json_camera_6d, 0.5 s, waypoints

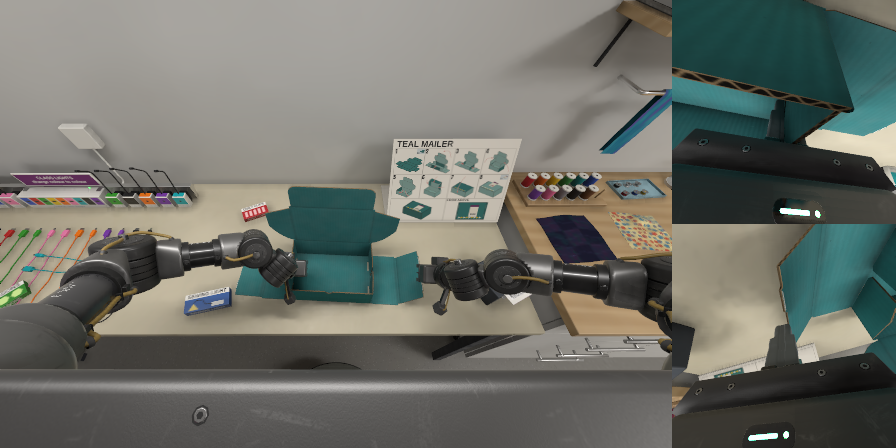R 267 141 769, -10 9 99, -99 -5 -10, 0. L -138 143 830, 2 17 99, -100 -4 2, 3. Base. Head 0 55. Camera 785, 0 -57 -82
{"right": {"position": [0.267, 0.141, 0.769], "rotation": [-0.042, 0.995, -0.091, -0.994, -0.051, -0.096], "gripper": 0.000}, "left": {"position": [-0.138, 0.143, 0.830], "rotation": [-0.040, 0.985, -0.170, -0.999, -0.037, 0.024], "gripper": 0.003}, "base": [0.000, 0.000, 0.000], "head": [0.001, 0.961]}

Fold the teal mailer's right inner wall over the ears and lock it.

{"right": {"position": [0.229, 0.152, 0.792], "rotation": [-0.041, 0.990, -0.132, -0.905, -0.093, -0.415], "gripper": 0.000}, "left": {"position": [-0.135, 0.144, 0.830], "rotation": [-0.041, 0.985, -0.170, -0.999, -0.037, 0.026], "gripper": 0.000}, "base": [0.000, 0.000, 0.000], "head": [0.001, 0.960]}
